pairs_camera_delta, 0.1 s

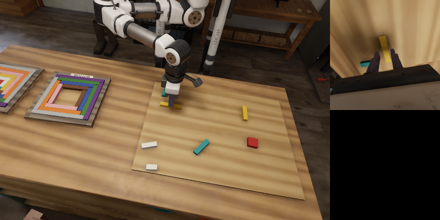R 27 -40 782, -5 61 79, -17 77 -61, 31. Base. Camera 641, 6 -61 -79

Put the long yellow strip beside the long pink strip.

position x=-1 y=+6 z=+6 rotation rx=+0.0 ry=-0.3 rz=-0.4
